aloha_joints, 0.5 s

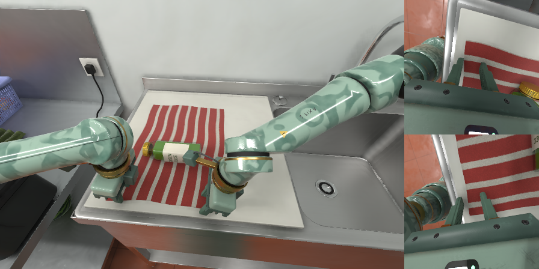R joints 107 32 -120 133 -127 58 18, 334 -58 39, 8 32 -94, 96 -28 -1, 35. L joints 80 35 -86 118 116 -126 21, 401 151 41, 6 17 -98, 96 -28 0, 34. Torso joints 337. Base. Head -10 46. Camera 146 -14 479, 69 -13 -72, -18 -98 0
[1.398, 0.611, -1.496, 2.068, 2.016, -2.206, 0.360, 0.31, 1.868, 0.563, -2.095, 2.329, -2.221, 1.004, 0.317, 0.32, 0.337, 0.000, 0.000, 0.000, -0.181, 0.799]

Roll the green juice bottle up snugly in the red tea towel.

[1.374, 0.619, -1.500, 2.079, 1.986, -2.197, 0.357, 0.31, 1.843, 0.565, -2.101, 2.310, -2.244, 0.990, 0.323, 0.32, 0.337, 0.000, 0.000, 0.000, -0.179, 0.799]
